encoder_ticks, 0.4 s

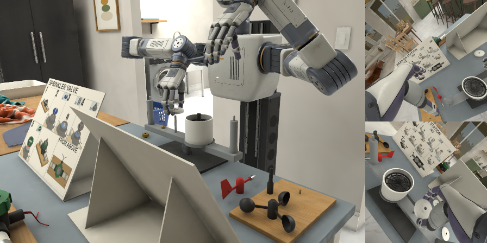R joints 98 18 -89 113 -117 81 -102, 481 59 161, -1 0 -100, 94 34 0, 52, tips 15 12 124, 24 79 126, 6 80 126, -10 43 56, -22 42 51. L joints 84 52 -34 110 71 -115 41, 502 291 347, 0 0 -100, -100 0 0, 96, tips 15 12 123, 21 -106 124, 4 -106 125, -13 -107 122, -28 -104 102. Torso joints 605. Camera 1124 820 417, -63 -72 -29, -74 67 -3
3167,2253,1032,3331,715,2970,888,52,15,12,124,24,79,126,6,80,126,-10,43,56,-22,42,51,3002,2637,1656,3299,2855,738,2517,96,15,12,123,21,-106,124,4,-106,125,-13,-107,122,-28,-104,102,605

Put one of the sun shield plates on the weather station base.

3161,2254,1027,3334,706,2966,891,38,17,25,123,23,74,125,6,73,124,-10,43,55,-22,42,51,3002,2637,1656,3299,2855,739,2517,96,15,12,123,21,-106,124,4,-106,125,-13,-107,122,-28,-104,102,605
